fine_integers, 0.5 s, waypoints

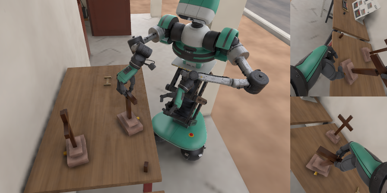R 668 -71 238, 0 -1 -100, 92 -39 1, 13, tips 14 32 124, 24 60 126, 6 60 125, -10 43 56, -22 42 51. L 589 81 167, 49 -74 -46, -61 -66 43, 18, tips 17 -23 107, 17 -70 108, 6 -44 74, -10 -40 66, -21 -39 60. Base. Camera 1231 430 855, -62 -43 -65, -57 82 0
66815,-7143,23799,26146,17262,-33,1266,1441,3208,12432,2386,5957,12582,592,5992,12549,-1003,4295,5598,-2197,4186,5117,58945,8068,16715,21437,-5386,9872,1846,1700,-2327,10695,1685,-6986,10784,628,-4360,7380,-958,-4027,6571,-2121,-3911,5967,0,0,0

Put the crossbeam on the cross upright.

66808,-7137,22636,26146,17270,-27,0,1522,5015,11834,2165,4959,12192,588,5074,12179,-1013,4320,5575,-2145,4149,5116,58935,8061,16724,21437,-5387,9874,1840,1695,-2279,10712,1684,-7035,10774,629,-4360,7389,-967,-4024,6560,-2093,-3923,5913,3,1,-1
